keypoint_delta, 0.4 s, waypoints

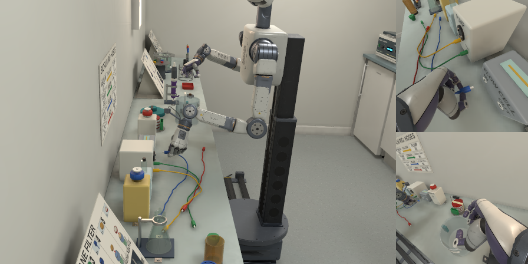R -6 622 2415, 16 71 -69, -97 0 -23, 21, tips 17 22 106, 17 72 108, 6 43 74, -10 40 66, -22 39 60. L -91 838 1820, -39 90 22, -3 -25 97, 2, tips 18 -34 106, 18 -57 108, 7 -46 61, -10 -44 54, -22 -43 50. Base. Camera 870, 2 37 93, 100 -6 0

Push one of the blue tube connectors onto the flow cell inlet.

R500500500504501501496501499t499500500i500500500m500500500r500500500l500500500 L492504499499501493500499502t501489494i503514491m500501501r499500501l500500500 B500500500
